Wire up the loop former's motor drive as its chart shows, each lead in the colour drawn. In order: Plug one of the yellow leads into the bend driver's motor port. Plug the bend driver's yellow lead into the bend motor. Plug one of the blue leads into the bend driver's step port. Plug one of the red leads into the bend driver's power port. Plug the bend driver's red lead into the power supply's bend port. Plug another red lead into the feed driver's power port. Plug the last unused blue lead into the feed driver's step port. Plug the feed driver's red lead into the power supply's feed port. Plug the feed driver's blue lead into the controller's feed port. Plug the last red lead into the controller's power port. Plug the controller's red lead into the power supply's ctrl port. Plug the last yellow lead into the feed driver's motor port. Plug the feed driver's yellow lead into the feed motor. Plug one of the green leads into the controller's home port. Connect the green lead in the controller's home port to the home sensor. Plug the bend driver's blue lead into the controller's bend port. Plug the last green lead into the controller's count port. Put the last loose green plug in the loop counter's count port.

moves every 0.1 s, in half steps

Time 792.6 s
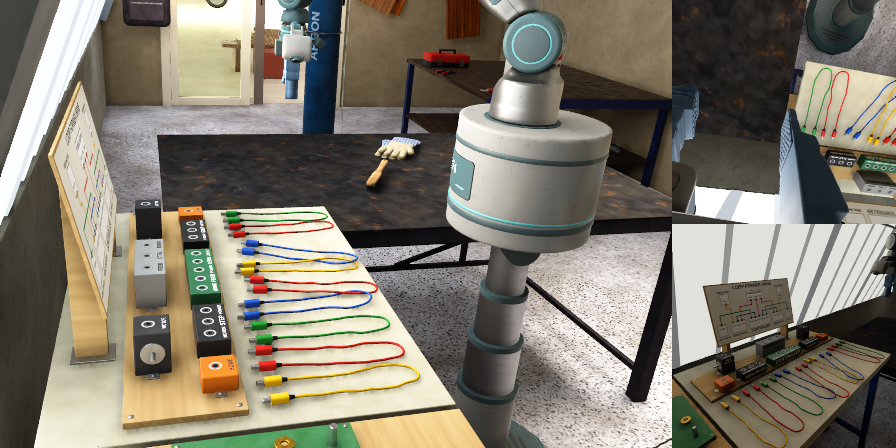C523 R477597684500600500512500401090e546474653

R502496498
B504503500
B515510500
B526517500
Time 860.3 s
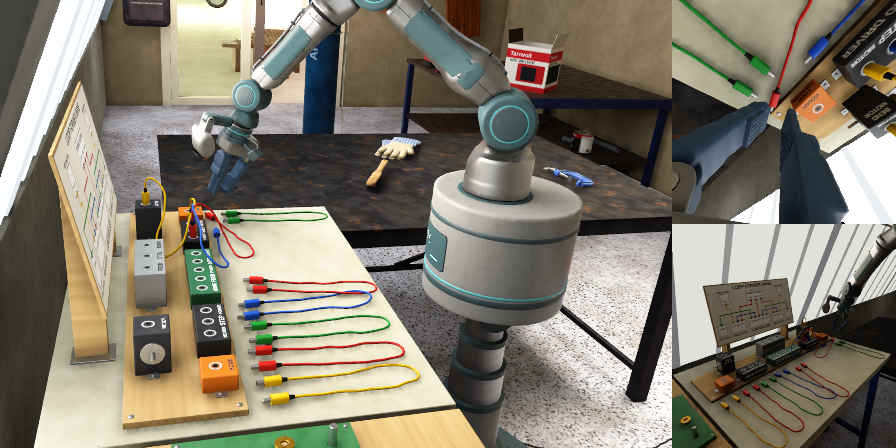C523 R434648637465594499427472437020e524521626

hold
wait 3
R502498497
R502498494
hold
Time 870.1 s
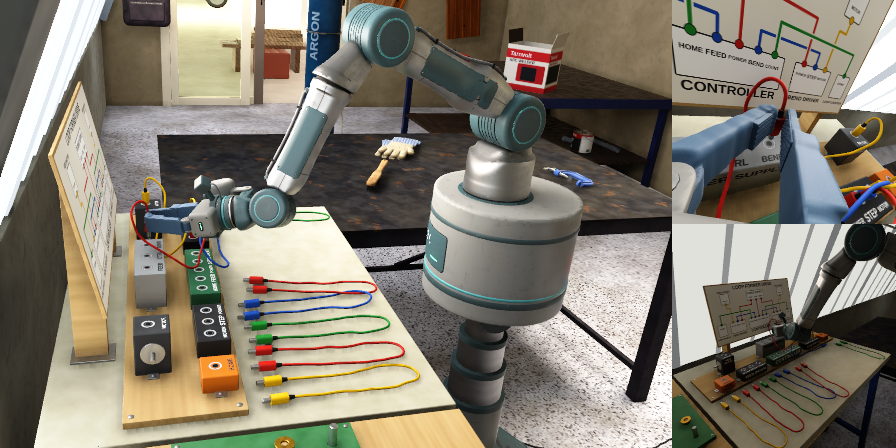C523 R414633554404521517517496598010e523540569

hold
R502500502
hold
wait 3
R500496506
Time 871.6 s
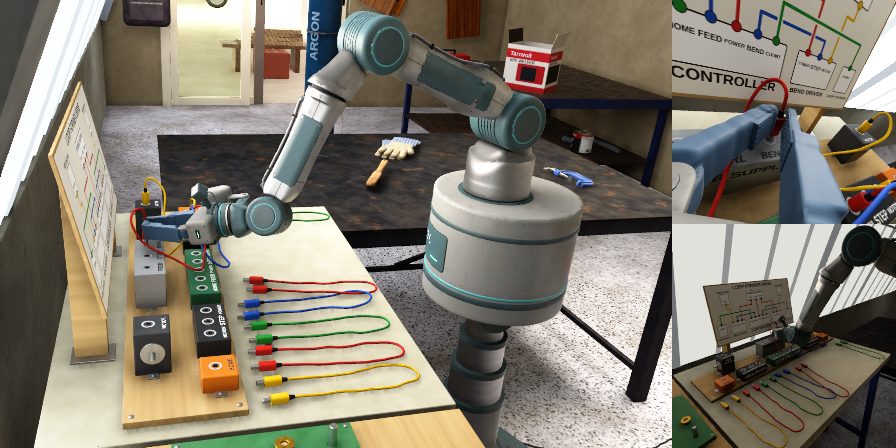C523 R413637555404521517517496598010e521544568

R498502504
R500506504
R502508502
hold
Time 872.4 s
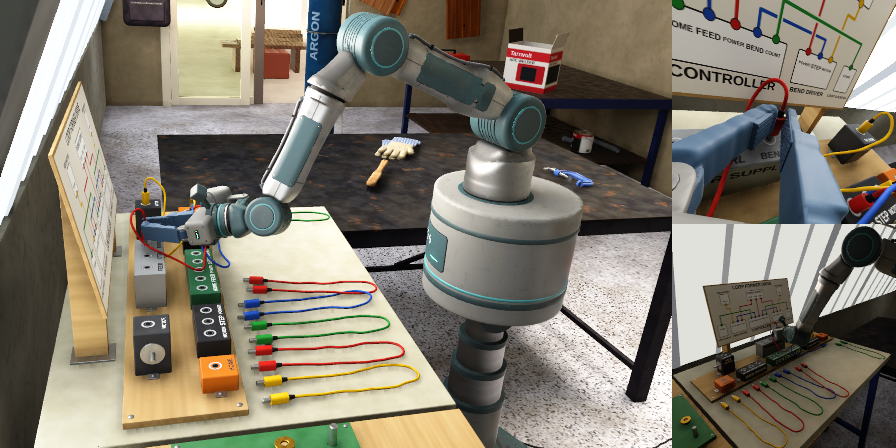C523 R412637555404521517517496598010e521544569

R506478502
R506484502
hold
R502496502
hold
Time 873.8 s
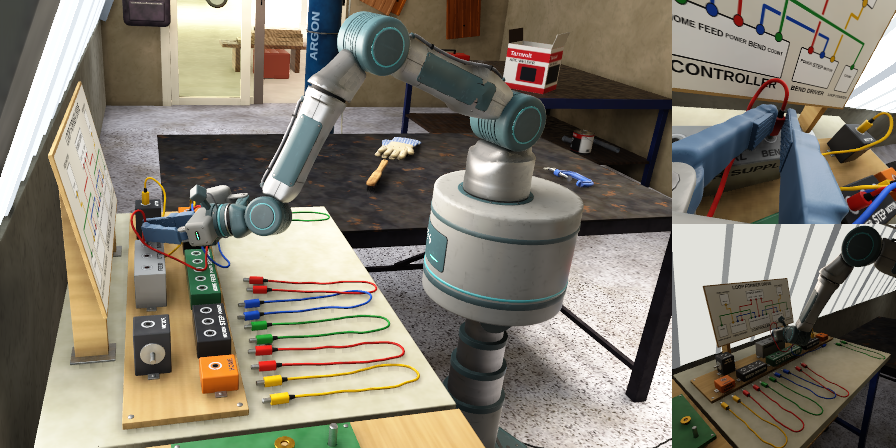C523 R413638555404523518517494598010e521544568

hold
R502504504
R502502504
hold
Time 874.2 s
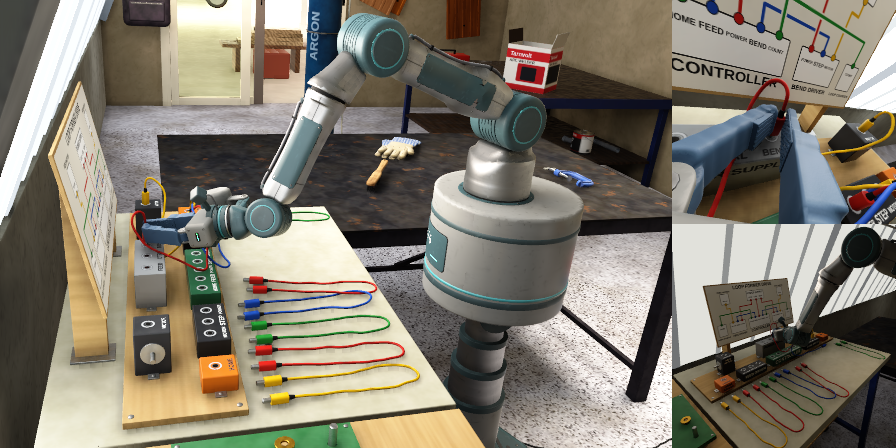C523 R413639555404522518517494598010e520545568

R502502504
R502508502
R502512502
R502514502
R502516502
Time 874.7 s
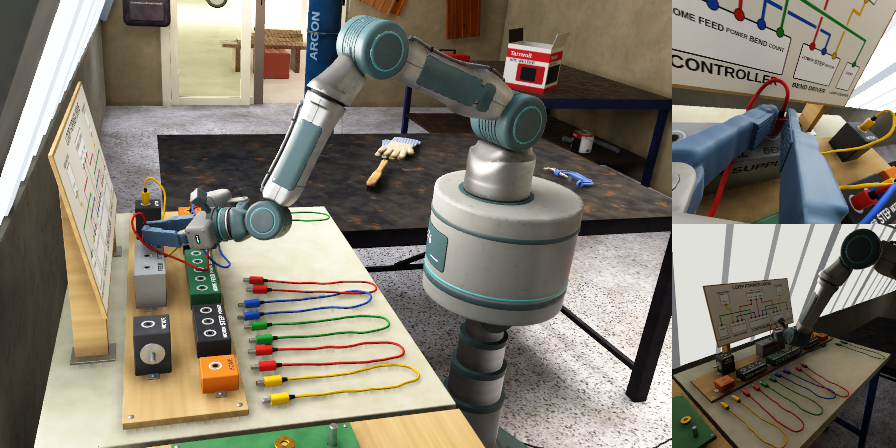C523 R413640555404522518517494598010e520546568

R502518502
R502520502
hold
R502510502
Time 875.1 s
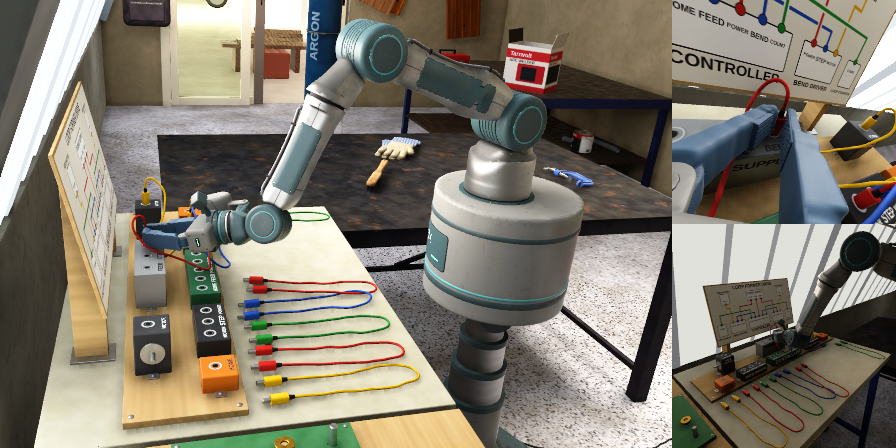C523 R413641555404521518517494598010e520547568

R502504504
R502498502
R502496502
R502492502
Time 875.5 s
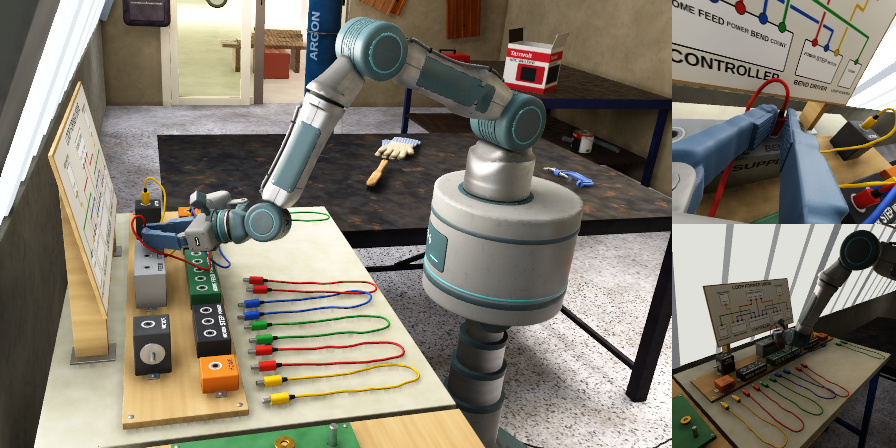C523 R412641554404523518517494598010e520547568

hold
hold
R502496502500500502510
R502498502
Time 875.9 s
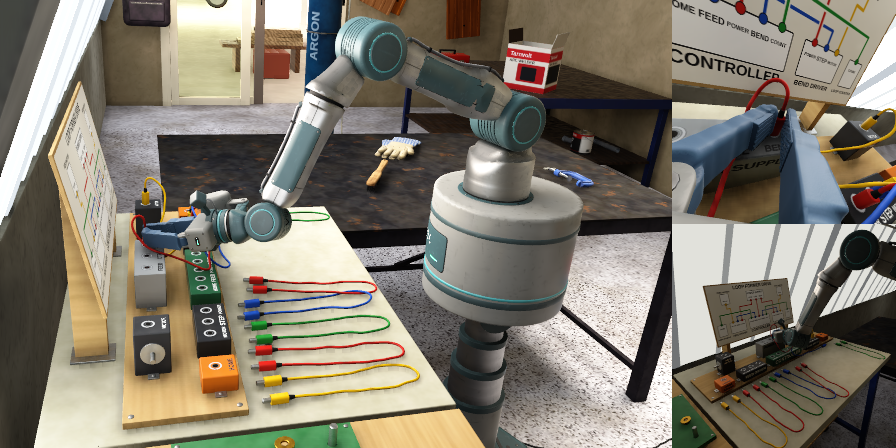C523 R412641554404522518517494598015e520546568

hold
hold
R502500502
hold
hold
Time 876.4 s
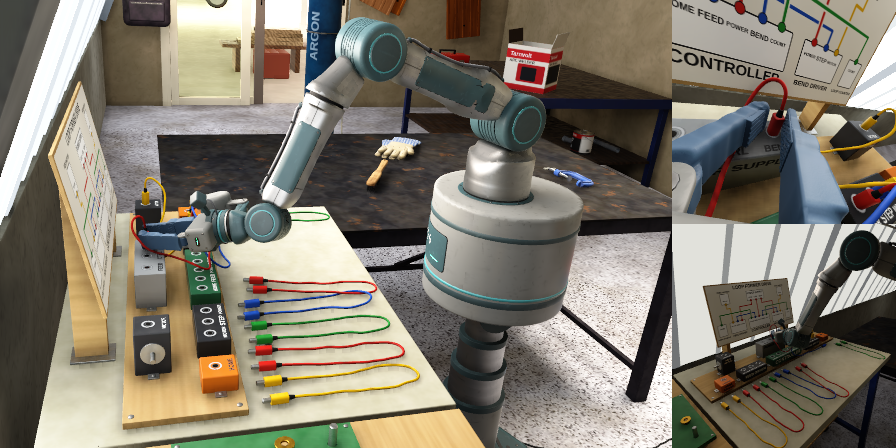C523 R412641555404522518517494598020e520547568

hold
R510494503
R520490503
R534484498500498498500
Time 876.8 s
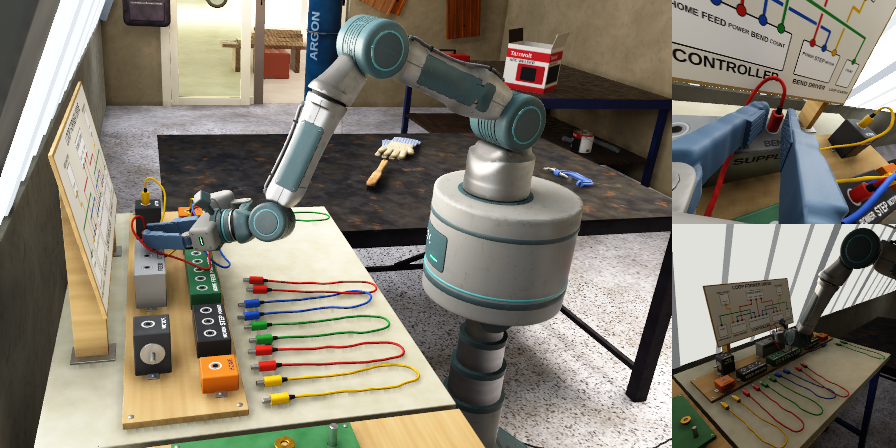C523 R415640555404523518516493598020e521545568

R549480494504498497500
R555478494513496492500
R552478493523490486503
R544480495534484479500
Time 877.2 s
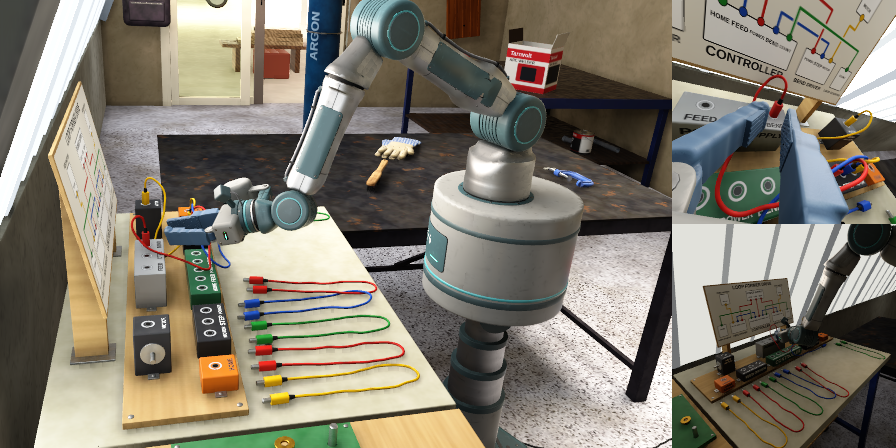C523 R426636553405528515509480597020e526536567

R537484497541478473500
R535486497547474469500
R537488500548470468500
R538492499549464470500
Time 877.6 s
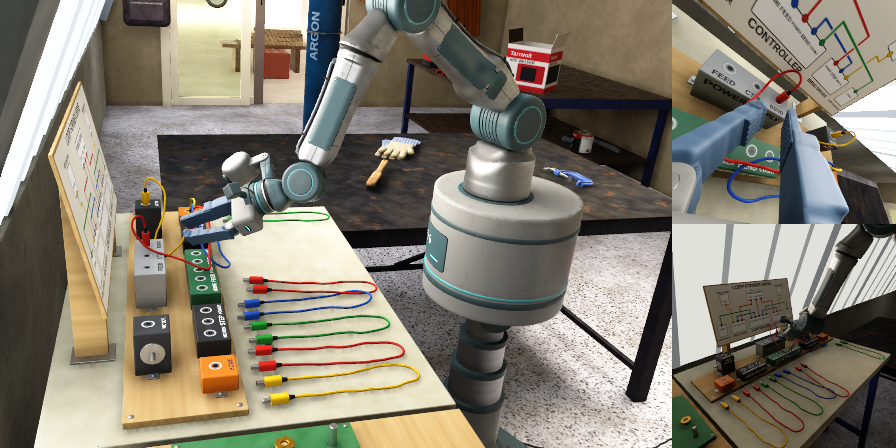C523 R434634552411545509482447583023e533525571

R538494499548462471500
R540496502546460471500
R542498501544456472500
R543500501541454475500
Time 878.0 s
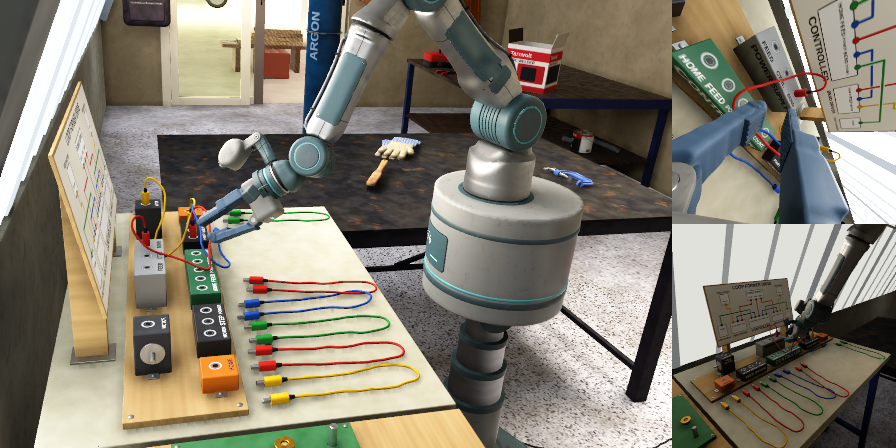C523 R443634551421561500447431549023e538516576

R545502500540452476500
R546506501539450476500
R545508501536448478500
R547510503534446480500
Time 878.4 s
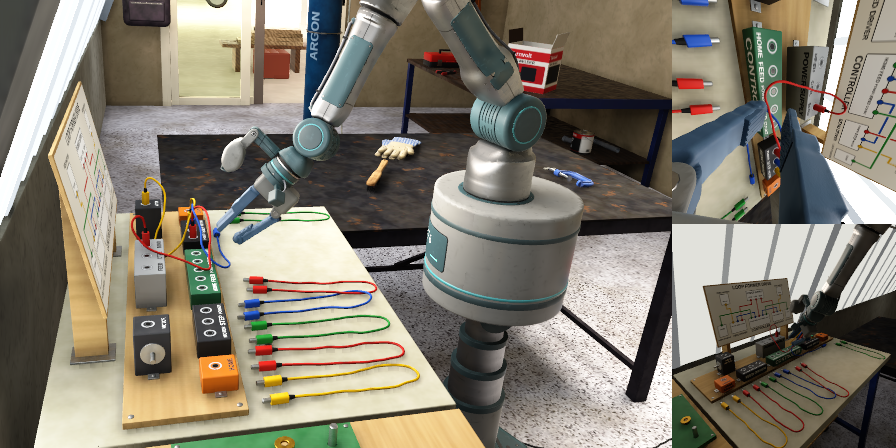C523 R452636551434574492425434504023e542510581

R546512501532444481500
R544512500528440482500
R543516500526440482500
R541518503522438484500
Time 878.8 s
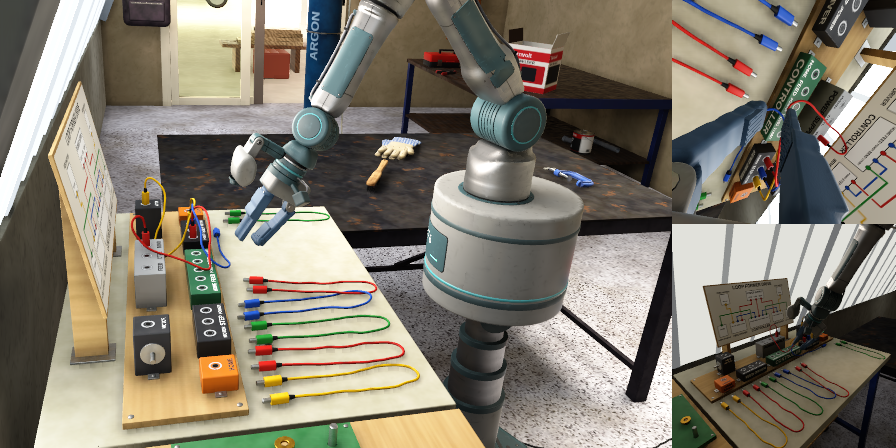C523 R462640550449585483427447457023e544507585

R539518500519438487500
R534520502516442489500
R530520501511446489500
R525520500508446491500
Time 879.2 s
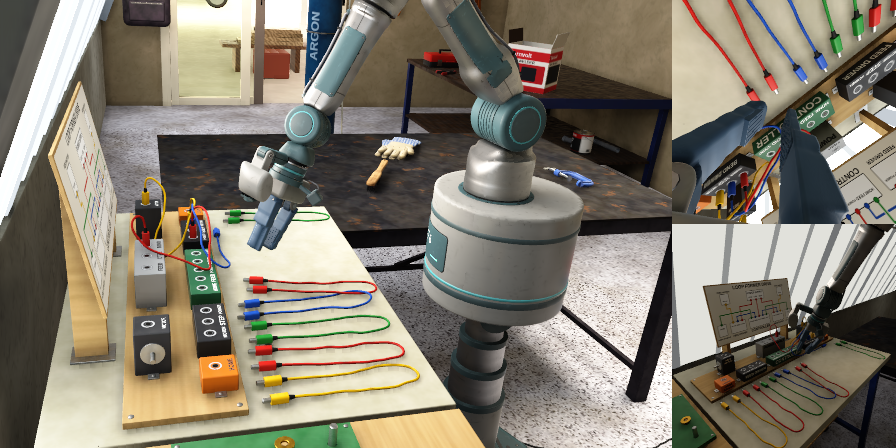C523 R468644550466591475449460423023e542508588

R526522500506440492500
R525528498504436492500
R521532496501436493500
R515534495499444496500
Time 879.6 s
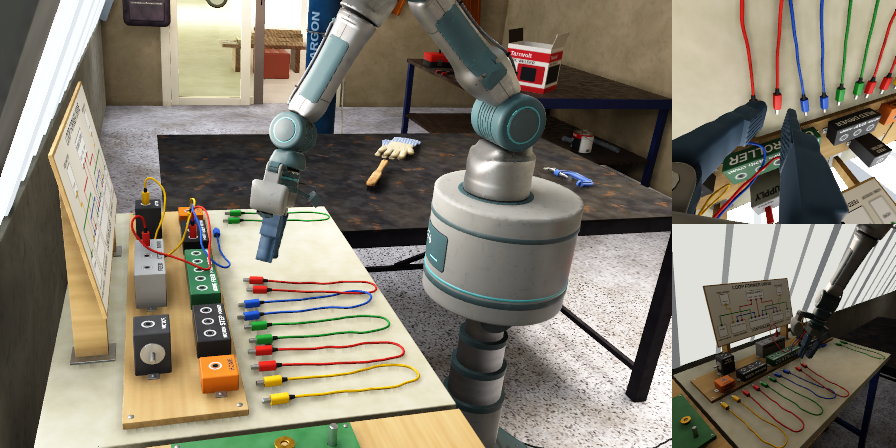C523 R473651549485593466488464407023e535512589

R511534495496456499500
R507528495496468498500
R504518498498482498500
R504510500498492500500
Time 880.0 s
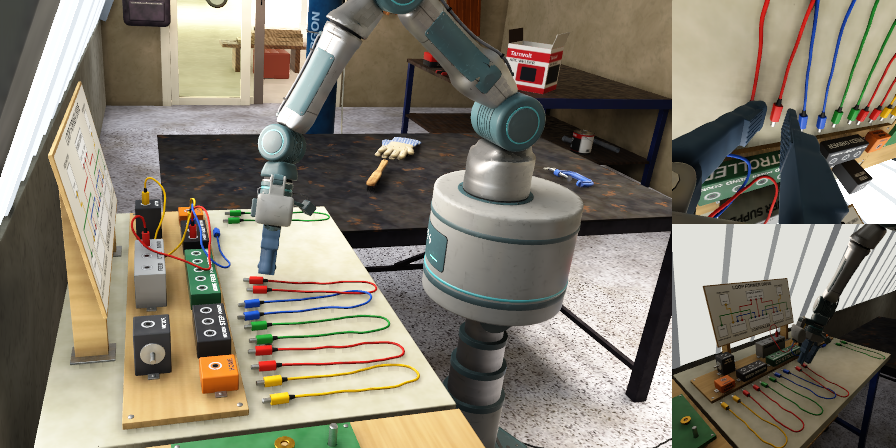C523 R474657548493592462507462408023e529518589

hold
hold
R500496502500500500500
hold
